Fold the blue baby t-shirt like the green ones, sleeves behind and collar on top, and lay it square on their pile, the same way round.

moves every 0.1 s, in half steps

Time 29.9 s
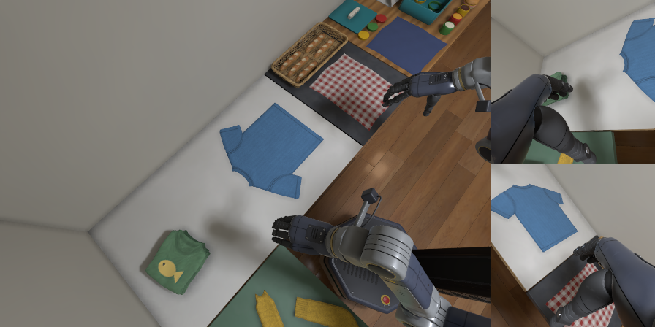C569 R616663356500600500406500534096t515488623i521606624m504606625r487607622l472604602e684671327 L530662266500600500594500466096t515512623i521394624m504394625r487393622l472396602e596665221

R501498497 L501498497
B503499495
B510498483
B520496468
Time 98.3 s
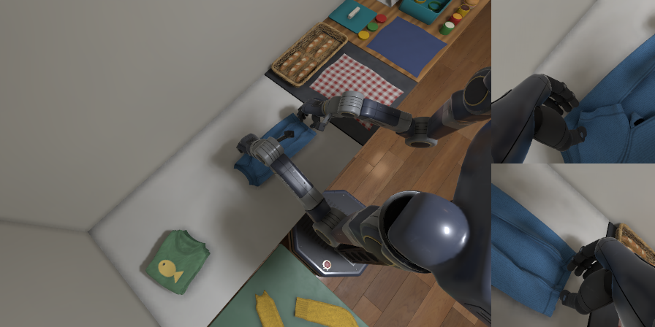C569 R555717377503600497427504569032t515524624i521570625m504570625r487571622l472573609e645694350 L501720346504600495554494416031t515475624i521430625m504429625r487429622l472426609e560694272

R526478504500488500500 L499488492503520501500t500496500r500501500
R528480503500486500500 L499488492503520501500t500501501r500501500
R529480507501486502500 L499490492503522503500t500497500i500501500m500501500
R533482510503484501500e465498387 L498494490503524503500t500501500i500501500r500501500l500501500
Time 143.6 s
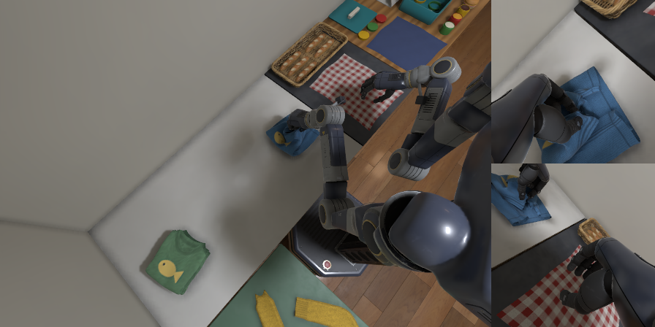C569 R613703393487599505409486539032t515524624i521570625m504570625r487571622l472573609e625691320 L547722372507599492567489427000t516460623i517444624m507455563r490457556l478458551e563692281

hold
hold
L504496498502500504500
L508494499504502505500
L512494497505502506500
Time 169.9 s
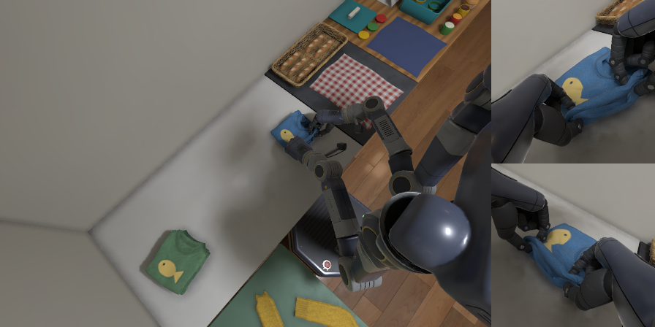C569 R562728369463590476412475541000t516537622i517557623m506545563r490541557l478541551e617681299 L542728353495596529560526424000t516463622i516443623m507455563r490459557l478459552e574692240

R500500500505500511500t500506499i500494498l500501500 L500502500507500506500i501508498l500500499
R500500500504500509500t500507499i501493498 L500500500508500508500t500492498
R500500500504500509500t500507498i501492498 L500502500508500508500i501509497
R500500500504500509500t500508498 L500502500509500505500t500492498
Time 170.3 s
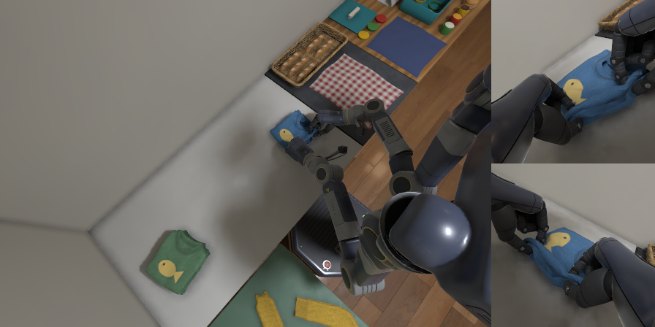C569 R561728370456588479414467540000t516539623i516556624m507545563r490543556l478542551e617680299 L542728353490593534559533426000t516462623i516443624m507455563r490457556l478459551e575691238

R500500500504500509500t500508497i501490497 L500502500509500505500i502510497
R500502500503500507500t500509497 L500502500507500506500t500491498
Ri502490496
Lt500491497i501511496
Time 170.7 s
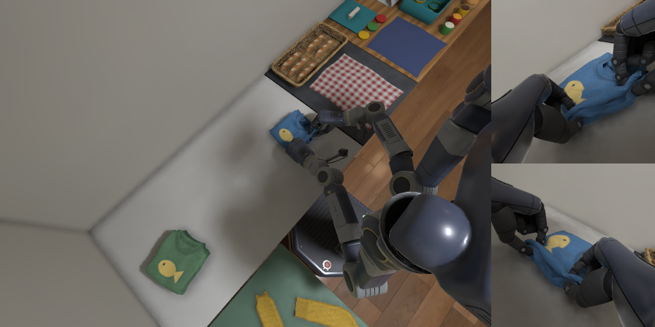C569 R561728370452586481416462539000t516538623i516556624m507545563r490543556l478542551e617680299 L541728353487591539557539428000t517461623i517442625m507455563r490457556l478459551e576690237

L503502501t500491497i501512496
hold
Lt500491497
Lt500490497
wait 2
Li502513496
hold
R500502500
Lt500489496i502513495
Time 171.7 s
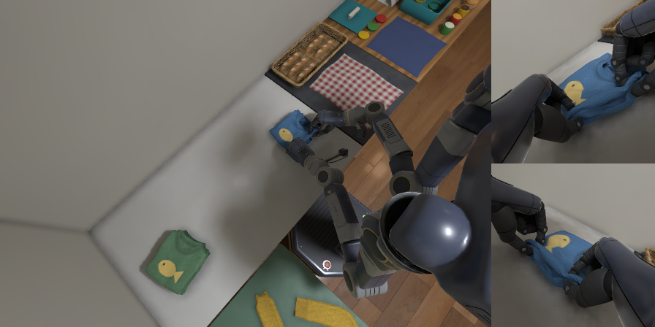C569 R561728370452586481416462539000t516538623i517556624m507545563r490543556l478542551e617680299 L542728354487591539557539428000t516461623i516443625m507455563r490457556l478459551e576690237

Li502514495
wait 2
R500496500 L502498499
R500492500e492496497 L500494500
R500488500 L500490500
R500484500 L500484500
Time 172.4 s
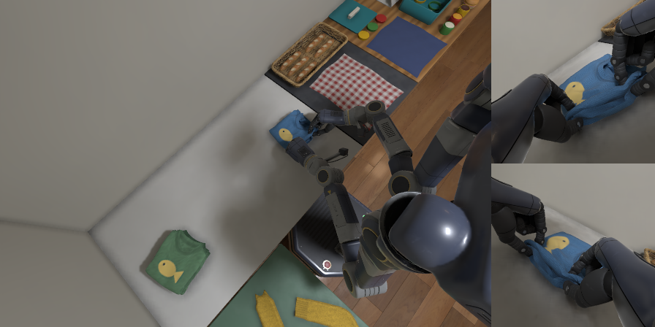C569 R561727370452586481416462539000t516538623i517556624m507545563r490543556l478542551e616680299 L541727354487591539557539428000t516461623i516443625m507455563r490457556l478459551e575690237

R500482500 L498480501
R499480503501500502500 L498478501
R497476503 L496476502
R497474503 L495474504
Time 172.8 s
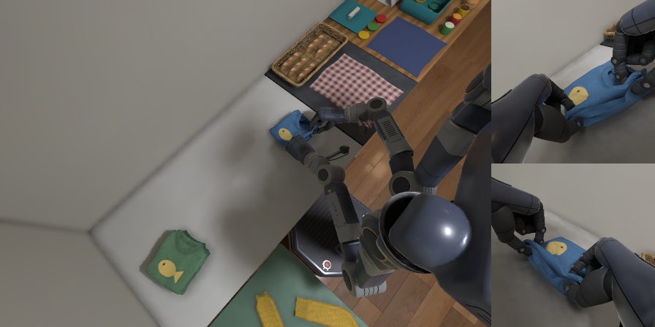C569 R560723371452585481416461539000t516538623i517556624m507545563r490543556l478542551e617680299 L541723354487591539557539428000t516461623i516443625m507455563r490457556l478459551e575690237

R495474504 L495474504
R496474506 L495472504
R496474506e495500504 L496474506
R496474506 L496474506
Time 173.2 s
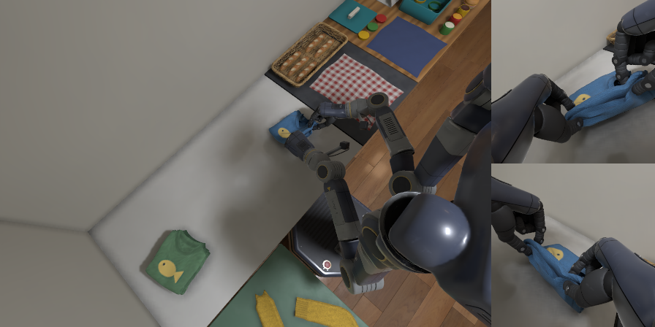C569 R559717372452586481416461539000t516538623i517556624m507545563r490543556l478542551e617680299 L539717355487591539557539428000t516461623i516443625m507455563r490457556l478459551e574691239

R495478504 L495478504
R497484503 L497482503
hold
R502496499
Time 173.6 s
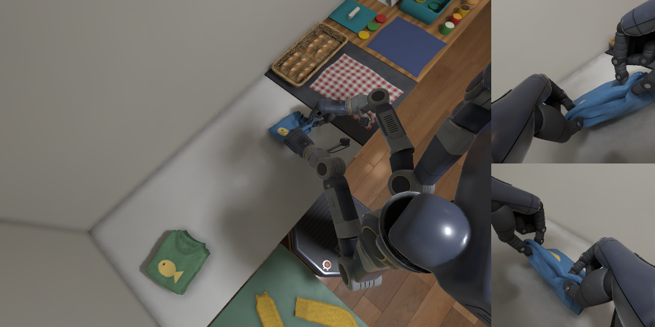C569 R558713373452585481416461539000t516538623i517556624m507545563r490543556l478542551e617681300 L538713356487591539557539428000t516461623i516443625m507455563r490457556l478459551e573692241

hold
hold
R501494502 L498492501
R497486503 L497486503
R497482503 L497482503
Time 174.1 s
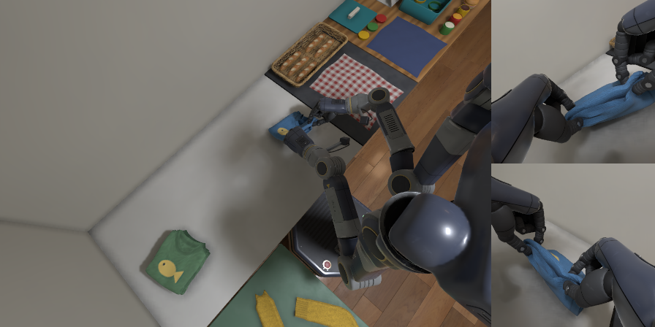C569 R557712373452585481416461539000t516538623i517556624m507545563r490543556l478542551e617681301 L538712357487591539557539428000t516461623i516443625m507455563r490457556l478459551e573692242

R498482505 L497480503
R496480506 L496478506
R494476507 L494476507
R494474507e496504511 L494474507
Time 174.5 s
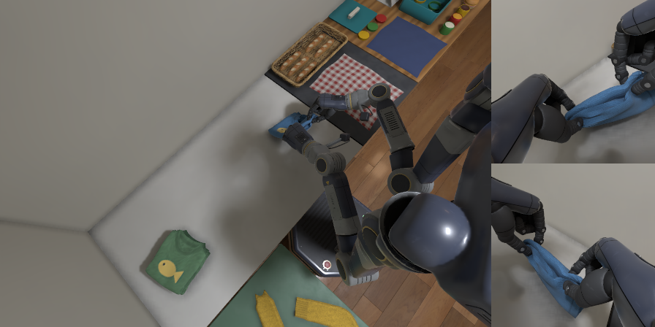C569 R556708375452585481416461539000t516538623i517556624m507545563r490543556l478542551e618683303 L537707358487591539557539428000t516461623i516443625m507455563r490457556l478459551e572693245

R494474507e494504511 L494472507
R492472508 L492472508
R492470508 L491470509
R492468508 L492468508
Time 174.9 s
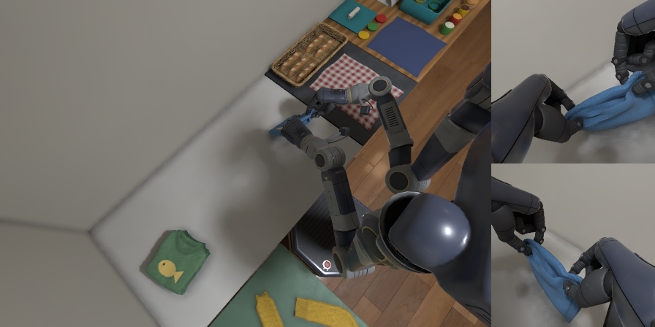C569 R554701377452586481416461539000t516538623i517556624m507545563r490543556l478542551e617684306 L534701360487591539557538428000t516461623i516443625m507455563r490457556l478459551e571694249

R490466507e513516525 L491466509
R490464507500502500500e514516527 L488464508
R488464508e505512526 L486464508500502500500
R485464507501502502500 L485464507
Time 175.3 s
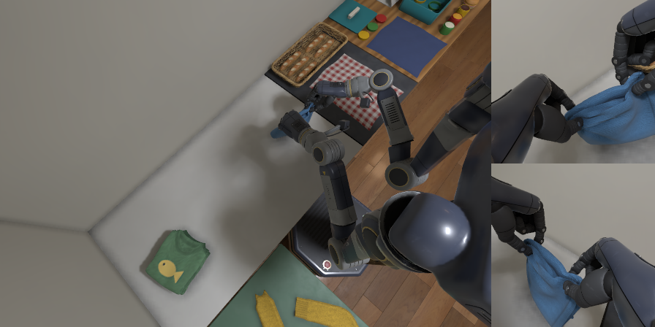C569 R551694379452586481417462540000t516538623i517556624m507545563r490543556l478542551e619687312 L532694362488591539557538427000t516461623i516443625m507455563r490457556l478459551e569694256

R485466507 L484466507501502502500
R482468504500504500500 L481468506501502502500
R480468500 L477468503500504500500
R474468496501504502500 L471468500500504500500
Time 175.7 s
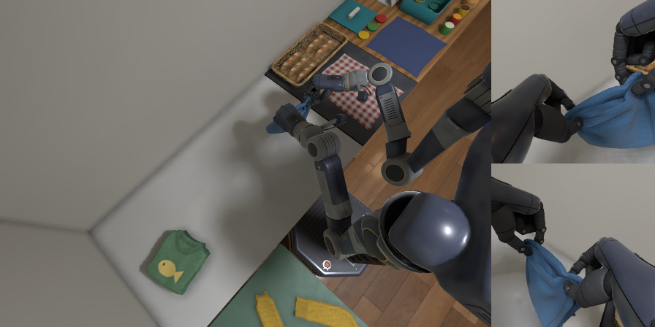C569 R547687380452586482417462541000t516538623i517556624m507545563r490543556l478542551e617688316 L527687364488591539555539426000t516461623i516443625m507455563r490457556l478459551e566695262

R471470493501506502500 L467470495500504500500
R468474488500506500500 L465474491500506500500
R468476486500506500500 L463478490500506500500
R467482484501506502500 L463482490500506500500
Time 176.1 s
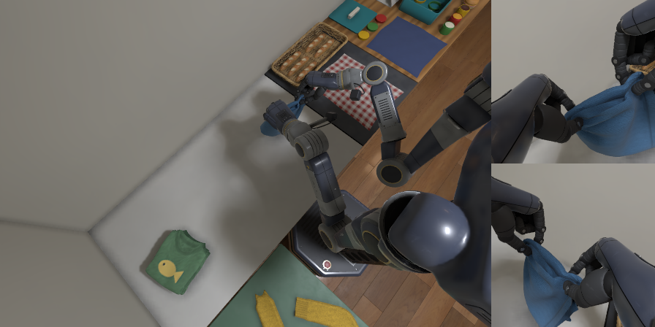C569 R540681378451586485419462545000t516538623i517556624m507545563r490543556l478542551e611685314 L519681362490591539552539424000t516461623i516443625m507455563r490457556l478459551e563694268

R468488486501504502500 L465488491500506500500
R469492485500504500500 L465492491500504500500
R470494487500506500500 L467494490501504502500
R470494487500506500500 L467494490501504502500
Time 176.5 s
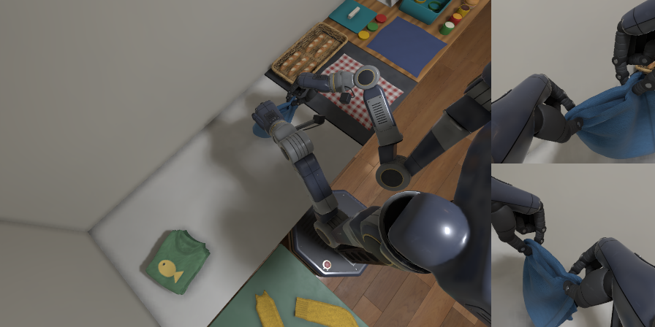C569 R532679375450585487421461548000t516538623i517556624m507545563r490543556l478542551e608682310 L511679360491591540549539422000t516461623i516443625m507455563r490457556l478459551e561694271

R471494484500504500500 L467494490500504500500
R473496484500504500500 L469494490500506500500
R474496485501506502500 L471496489
R474496485 L471496489500504500500
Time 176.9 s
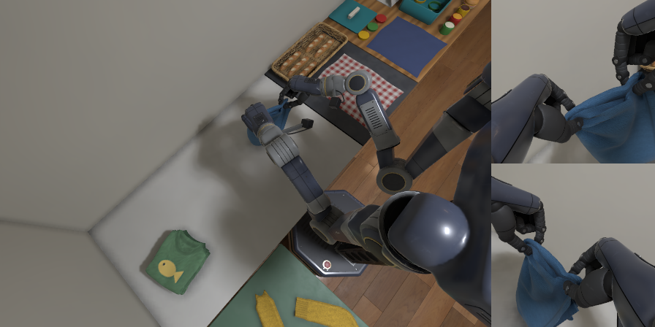C569 R525678372449585488423461551000t516539623i517556624m507545563r490543556l478542551e607680307 L503678358492591540546539420000t516461623i516443625m507455563r490457556l478459551e557693274

R474496485500504500500 L473496488500504500500
R476496485500504500500 L473498488500504500500
R477498484502504499500 L475498489500504500500
R479498487 L478498490500504500500
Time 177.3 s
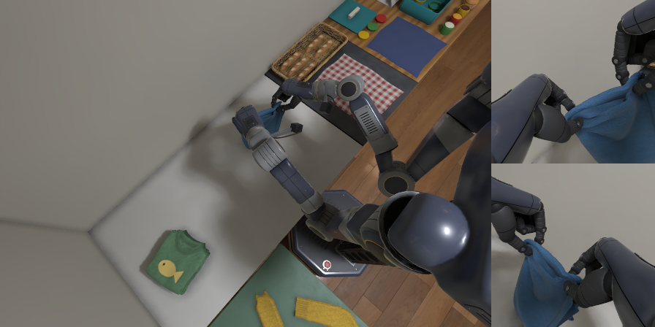C569 R519678369449586490424461553000t516539623i517556624m507545563r490543556l478542551e605677303 L497678356494591540544539419000t516461623i516443625m507455563r490457556l478459551e554692276

R481498487500504500500 L478496490
R484498489 L481496491500502500500
R484498489501502502500 L483498492500502500500
R487498490501502502500 L486498493500502500500
